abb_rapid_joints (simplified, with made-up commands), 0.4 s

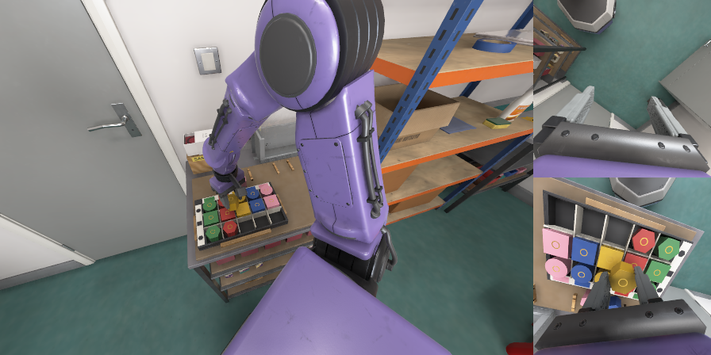R joints 161 0 -4 123 14 -43 9, 422 -267 887, 1 0 -100, 8 100 0, 43. L joints 165 -14 -38 98 49 -94 -12, 429 402 1100, 0 0 -100, 0 100 0, 94. Torso joints 663. Base. Head -50 47. Camera 101 -62 1380, 44 -53 -73, -77 -64 0
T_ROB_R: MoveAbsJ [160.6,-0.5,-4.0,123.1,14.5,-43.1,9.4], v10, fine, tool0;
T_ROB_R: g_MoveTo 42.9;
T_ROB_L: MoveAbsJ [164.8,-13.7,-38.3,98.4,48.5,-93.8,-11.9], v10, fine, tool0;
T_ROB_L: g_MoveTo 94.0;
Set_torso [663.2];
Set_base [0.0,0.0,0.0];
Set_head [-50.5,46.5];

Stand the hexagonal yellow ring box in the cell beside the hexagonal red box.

T_ROB_R: MoveAbsJ [168.4,-1.0,-3.0,138.4,11.8,-34.7,5.9], v200, fine, tool0;
T_ROB_R: g_MoveTo 37.0;
T_ROB_L: MoveAbsJ [164.7,-13.7,-38.2,98.3,48.5,-93.8,-11.9], v10, fine, tool0;
